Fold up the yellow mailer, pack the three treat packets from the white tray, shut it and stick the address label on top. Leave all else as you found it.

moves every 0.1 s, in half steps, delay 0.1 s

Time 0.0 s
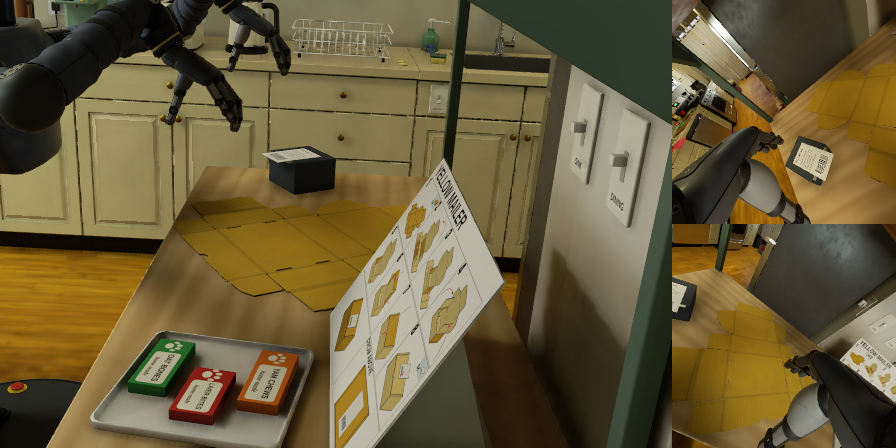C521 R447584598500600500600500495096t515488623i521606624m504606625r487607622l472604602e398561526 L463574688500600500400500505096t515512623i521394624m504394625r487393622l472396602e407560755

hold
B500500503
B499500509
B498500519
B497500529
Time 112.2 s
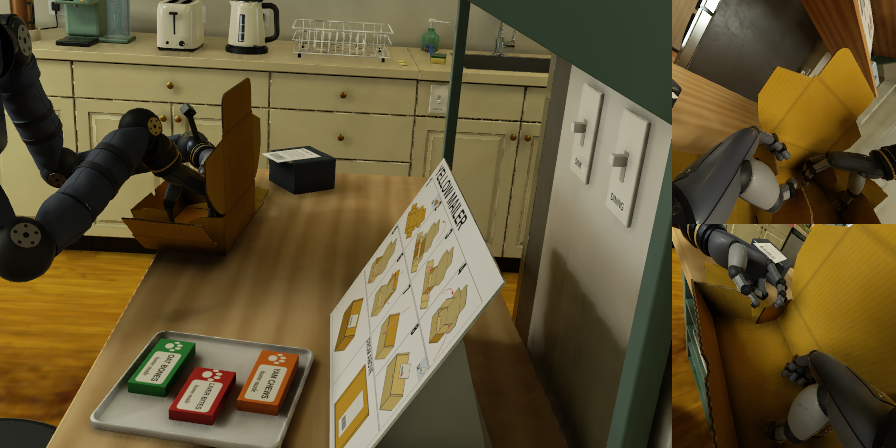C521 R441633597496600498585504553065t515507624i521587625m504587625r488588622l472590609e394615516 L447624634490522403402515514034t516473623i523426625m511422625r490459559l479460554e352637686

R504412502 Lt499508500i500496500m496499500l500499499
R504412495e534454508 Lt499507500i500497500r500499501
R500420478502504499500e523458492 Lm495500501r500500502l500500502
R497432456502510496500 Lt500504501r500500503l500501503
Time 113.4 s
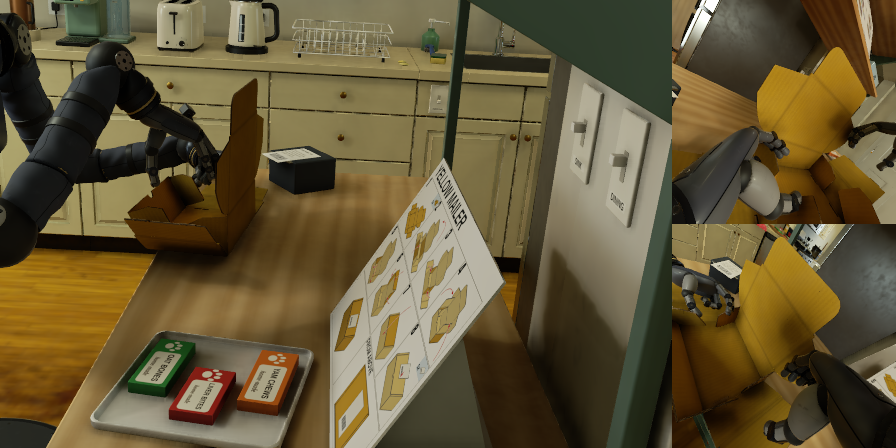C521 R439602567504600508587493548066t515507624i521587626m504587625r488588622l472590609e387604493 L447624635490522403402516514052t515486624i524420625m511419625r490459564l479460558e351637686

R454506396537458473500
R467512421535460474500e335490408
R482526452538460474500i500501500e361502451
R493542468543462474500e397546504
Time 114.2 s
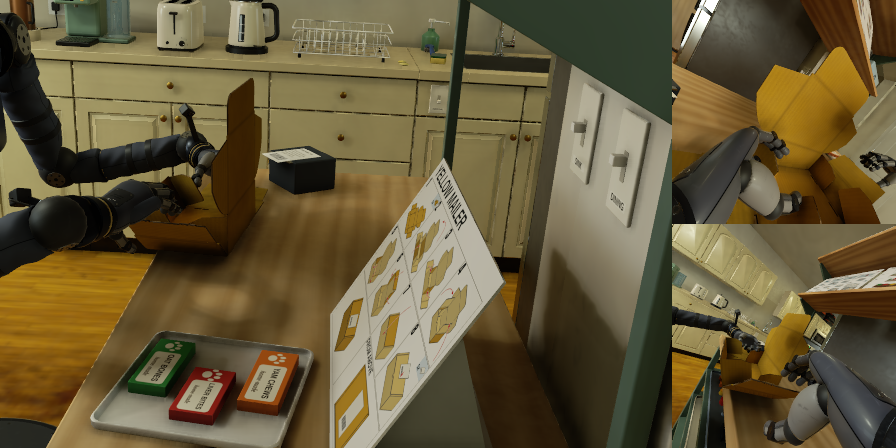C521 R431619546518569570537429561066t515507624i521588626m504587625r488588622l472590609e343626489 L447624634490522403402516514053t515487624i524419625m511418625r490459565l479460559e351637686

hold
hold
hold
hold
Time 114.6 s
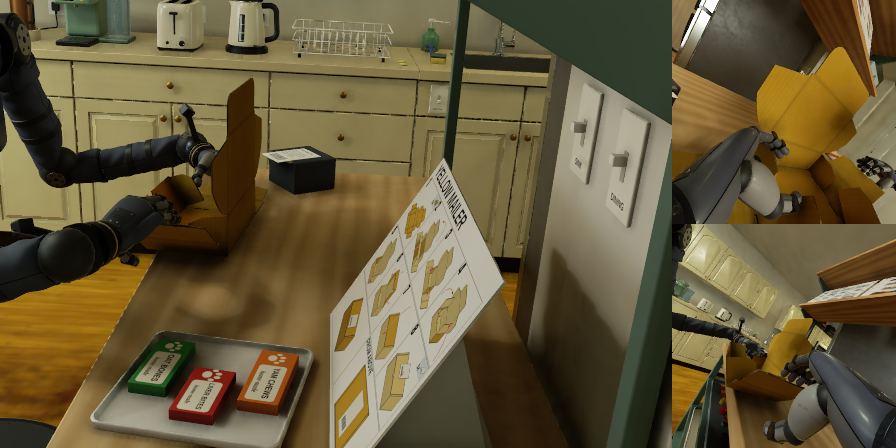C521 R431620546517568571534428560066t515507624i521588626m504587625r488588622l472590609e343627490 L447624634490522403402516514053t515487624i524419625m511418625r490459565l479460559e351637686

hold
R502502503
hold
hold
hold
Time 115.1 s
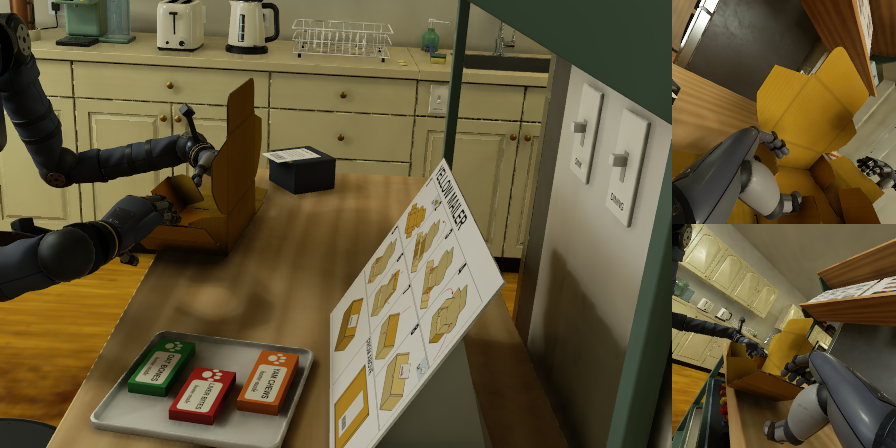C521 R431620547517568571534428560066t515507624i521588626m504587625r488588622l472590609e343627490 L447624634490522403402516514053t515487624i524419625m511418625r490459565l479460559e351637686

R497492485502502511500 L502510503504502521500t500503501i500497501m498499501
R490486471506506520500 L500504507507506536500t500512502i500488502m496490502
R491492468508506526500 L501500509508510540500t500522500i500479500m496480501l500501501
R493500476511506527500 L503500505508510540500t500520499i499479498m495478500r500501501
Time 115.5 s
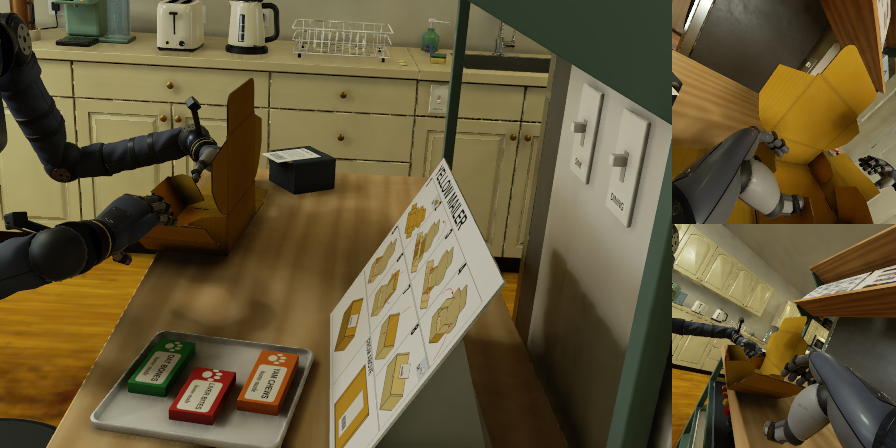C521 R429618543513567573543430557066t515507624i521588626m504587625r488588622l472590609e341626488 L446622635484523404402502517067t515494626i525412627m512413626r490459565l479460559e353635690

R495506482511506527500 L507500503508506540500t500516496m494480498
R496512483512506528500 L508500502508502538500t500507498m492484497
R497514488512506528500 L507504503507498532500m491487497
R497514492513506527500 L504508502505496526500m489487497
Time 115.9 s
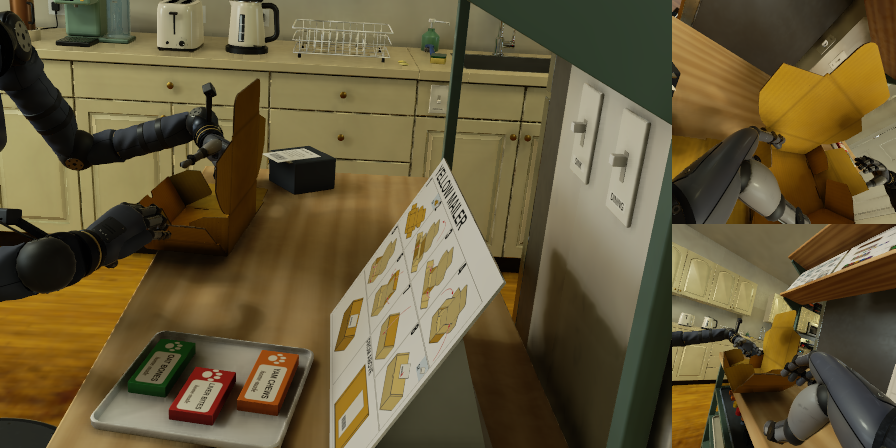C521 R426620538501562579561437548066t515507624i521588626m504587625r488588622l472590609e337623486 L446619635475522406405477520096t515513623i525394624m513397626r490460566l479461559e359628697

R497520499515510526500 L503512501502494518500i499500500m488488497
R498526504516512523500 L500516500501492509500m487489497
R497532507516512523500 L497518499502492506500m487490497
R497536509516512523500 L497518499500494507500m486491497
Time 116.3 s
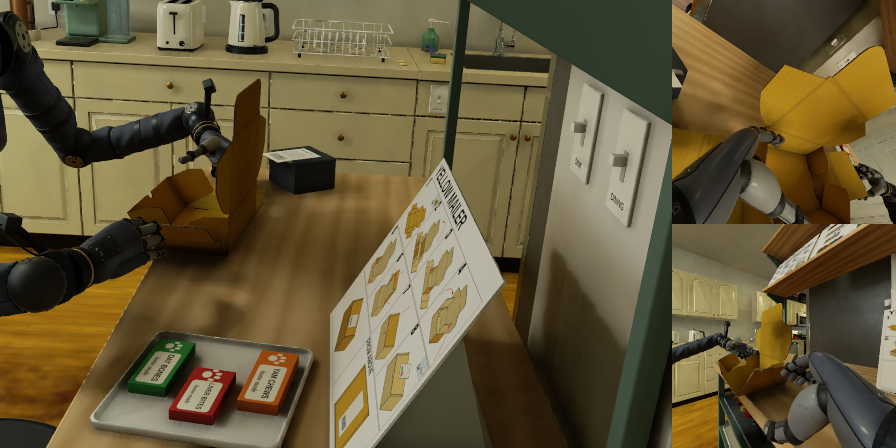C521 R425624539497552586576445535066t515507624i521588626m504587625r488588622l472590609e332625487 L445618635479522405404475515096t515513623i524394624m511393625r490460566l479461559e357629698

R498532511517512522500 L498520501499494506500m487492498
R499524513516514520500 L500520500501494504500m487493498
R501510516513510516500 L498522501499498503500m486494498
R504498524508506509500 L499522503499500498500
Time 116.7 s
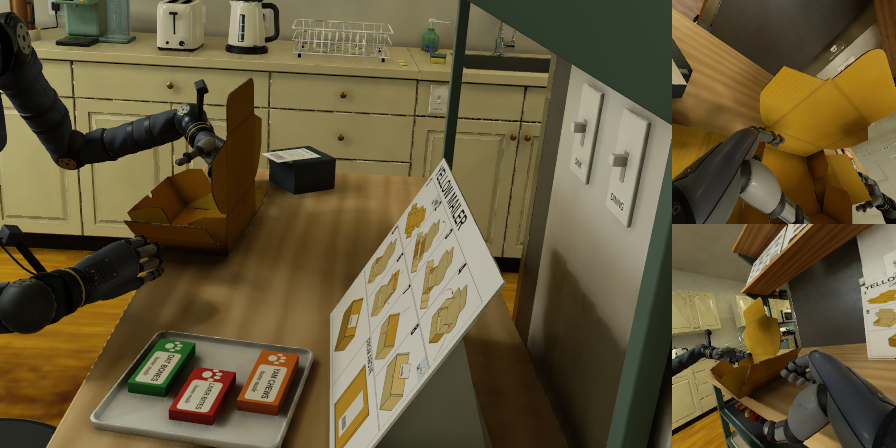C521 R424629541498542591585453523066t515507624i521588626m504587625r488588622l472590609e328627490 L444618634483523404403479512096t515513623i524394624m509391625r490460566l479461559e354630698

R505490533507506507500e493500500 L498528504498500494500m486497499
R504484538506506506500e494500499 L498532504499498491500m486498499
R503488527 L498532504497498488500m486499499
R504496509501500502500 L498534504496500486500m486501499
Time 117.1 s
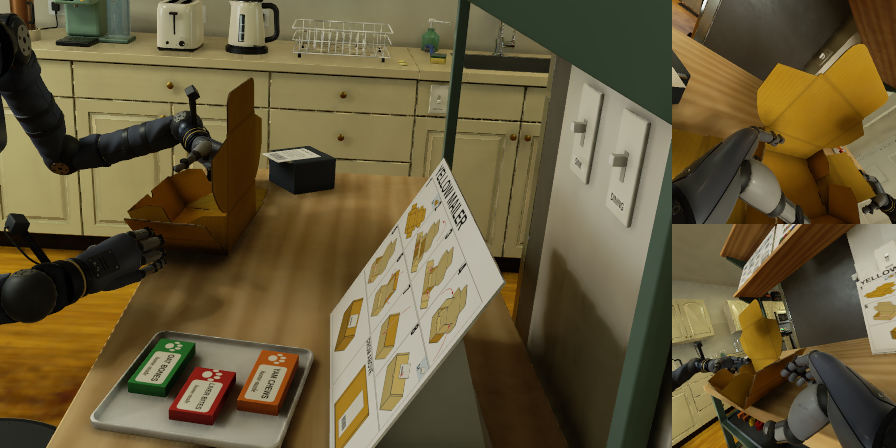C521 R424626548500537593588456517066t515507624i521588626m504587625r488588622l472590609e326628491 L443620634486523404401495513096t515513623i524394624m507388624r490460566l479461559e350633694

L501534504497500488500m487503500
L502530503497500492500m487504501
R504502502 L507528503499500498500t496499500m488505501
L511526502499498503500t493499500m490505501
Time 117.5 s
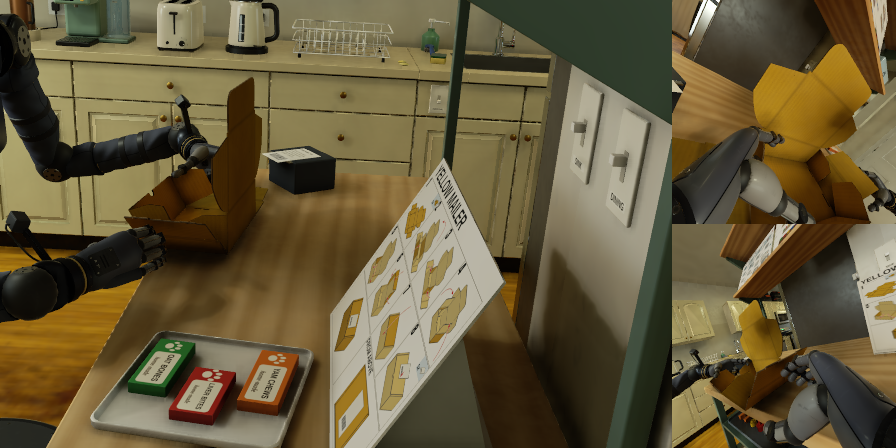C521 R424626548500536593588456517066t515507624i521588626m504587625r488588622l472590609e326628491 L442622635489523403401507513096t522513623i524394624m504389624r490460566l479461559e348635691

L514524500498498504500t490499500m491505501r499499500
L517524501498498504500t489499500m491504501
L517522501499500503500t487500499m492502500
L516524499t486500499
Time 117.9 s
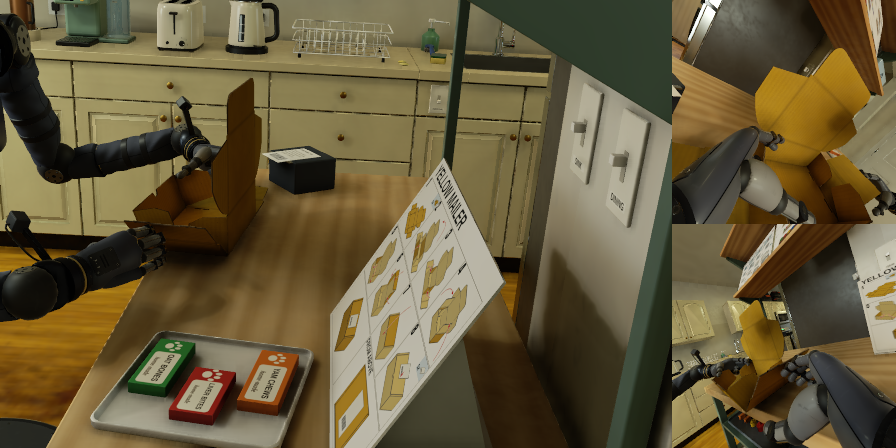C521 R424626548500536593588456517066t515507624i521588626m504587625r488588622l472590609e326628491 L445622635490524403401510513096t520512623i524394624m503396626r490459566l478461560e350636690

Lt487500499m493498499r501500500
L509522499t491500499m493497499
L506520498497500507500m493496499
Lt498500500m494496499
